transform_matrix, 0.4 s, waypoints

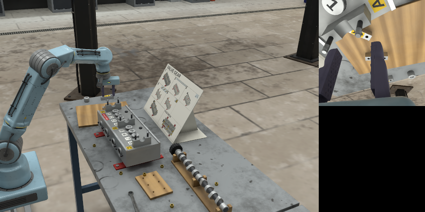R 542 132 201, 0 -1 -100, -96 28 0, 39. Base. Camera 71 -1447 922, 40 81 -43, 90 -44 1
matrix: -0.284 -0.959 -0.004 0.542 -0.959 0.284 -0.007 0.132 0.008 0.002 -1.000 0.201; gripper: 0.039
base: 0.000 0.000 0.000

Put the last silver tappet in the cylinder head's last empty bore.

matrix: -0.182 -0.983 -0.009 0.533 -0.983 0.182 -0.008 0.265 0.009 0.007 -1.000 0.154
